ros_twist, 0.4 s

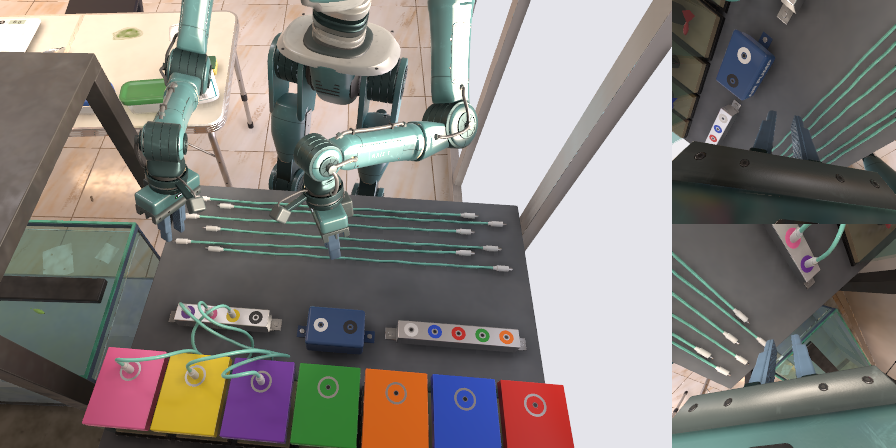R 564 -139 135, 26 -11 -96, 94 -21 28, 22. L 501 165 129, 20 16 -97, -78 -58 -25, 22. Base. Camera 896 310 881, -50 -17 -85, -32 95 -1

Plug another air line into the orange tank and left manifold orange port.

right_twist: {linear: {x: -0.007, y: -0.004, z: -0.007}, angular: {x: -0.12, y: 0.03, z: 0.07}}
right_gripper: {position: 0.022}
left_twist: {linear: {x: -0.023, y: 0.005, z: -0.016}, angular: {x: 0.07, y: 0.09, z: -0.07}}
left_gripper: {position: 0.022}
cmd_vel: {linear: {x: 0.000, y: 0.000}, angular: {z: 0.000}}
